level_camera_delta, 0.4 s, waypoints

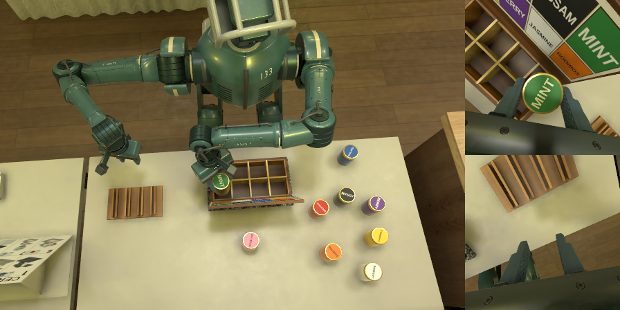R -332 1014 372, 0 100 0, -99 0 16, 40. L -39 996 292, 21 94 -27, -80 1 -60, 51. Base. Camera 1929, 0 93 36, 100 0 0

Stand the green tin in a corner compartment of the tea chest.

L501517501500500500492 B500500500
